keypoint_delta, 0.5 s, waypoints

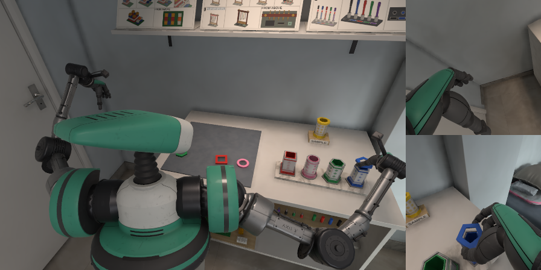R 615 648 659, -19 77 61, 95 -1 31, 34, tips 15 13 124, 15 79 125, 6 45 62, -10 43 56, -22 41 51. L -507 497 991, 0 100 0, 0 0 -100, 96, tips 15 12 123, 21 -106 124, 4 -106 125, -13 -107 122, -28 -104 102. Base. Camera 784, -3 59 81, 100 5 0

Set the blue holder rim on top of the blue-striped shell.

R504514499510497507481499498t502513499i501488499m500500500r500500500l501499501 L500501500500499500500499500 B500500500
